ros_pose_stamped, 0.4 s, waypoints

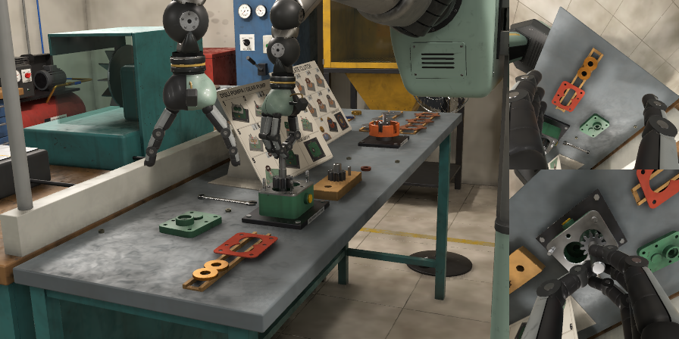R 438 -38 158, 1 11 -99, 50 86 10, 0, tips 0 -6 144, 23 3 145, 0 11 146, -23 -3 142. L 422 378 243, 1 1 -100, 87 49 1, 126, tips 0 76 145, 23 -74 147, 0 -74 147, -23 -74 147. Base. Camera -183 1358 511, 43 -87 -25, -90 -44 -4
right_pose: {position: {x: 0.4375, y: -0.0380, z: 0.1579}, orientation: {x: -0.259, y: -0.964, z: -0.053, w: 0.009}}
right_gripper: {position: 0.0000}
right_thumb: {thumb_x: 0.0000, thumb_y: -0.0063, thumb_z: 0.1437}
right_index: {index_x: 0.0230, index_y: 0.0025, index_z: 0.1454}
right_middle: {middle_x: 0.0000, middle_y: 0.0112, middle_z: 0.1464}
right_ring: {ring_x: -0.0230, ring_y: -0.0030, ring_z: 0.1416}
left_pose: {position: {x: 0.4221, y: 0.3784, z: 0.2434}, orientation: {x: 0.505, y: 0.863, z: 0.004, w: 0.002}}
left_gripper: {position: 0.1261}
left_thumb: {thumb_x: 0.0000, thumb_y: 0.0757, thumb_z: 0.1449}
left_index: {index_x: 0.0230, index_y: -0.0741, index_z: 0.1465}
left_middle: {middle_x: 0.0000, middle_y: -0.0741, middle_z: 0.1465}
left_ring: {ring_x: -0.0230, ring_y: -0.0741, ring_z: 0.1465}
base: {forward: 0.0000, left: 0.0000, turn_left: 0.000}

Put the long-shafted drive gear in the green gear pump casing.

right_pose: {position: {x: 0.4377, y: -0.0376, z: 0.1480}, orientation: {x: -0.259, y: -0.965, z: -0.049, w: 0.010}}
right_thumb: {thumb_x: 0.0000, thumb_y: 0.0061, thumb_z: 0.1380}
right_index: {index_x: 0.0230, index_y: 0.0014, index_z: 0.1450}
right_middle: {middle_x: 0.0000, middle_y: -0.0160, middle_z: 0.1305}
right_ring: {ring_x: -0.0230, ring_y: -0.0031, ring_z: 0.1416}
left_pose: {position: {x: 0.4221, y: 0.3784, z: 0.2433}, orientation: {x: 0.505, y: 0.863, z: 0.004, w: 0.002}}
base: {forward: 0.0000, left: 0.0001, turn_left: 0.000}
